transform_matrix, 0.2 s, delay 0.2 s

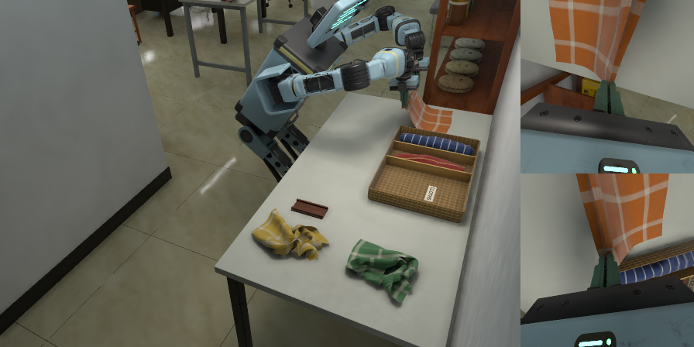R 542 17 918, 18 0 -98, 98 0 18, 2. L 548 221 920, 18 0 -98, -98 1 -18, 2. Base. Camera 811 -1714 1825, -41 69 -60, 88 47 -7
right matrix: -0.004 0.984 0.178 0.542 1.000 0.004 -0.002 0.017 -0.002 0.178 -0.984 0.918; gripper: 0.002
left matrix: -0.006 -0.984 0.180 0.548 -1.000 0.007 0.001 0.221 -0.002 -0.180 -0.984 0.920; gripper: 0.002
base: 0.000 0.000 0.000

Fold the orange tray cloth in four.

right matrix: -0.004 0.972 0.237 0.509 1.000 0.005 -0.004 0.017 -0.006 0.237 -0.972 0.968; gripper: 0.005
left matrix: -0.006 -0.971 0.240 0.516 -1.000 0.005 -0.002 0.220 0.001 -0.240 -0.971 0.970; gripper: 0.006
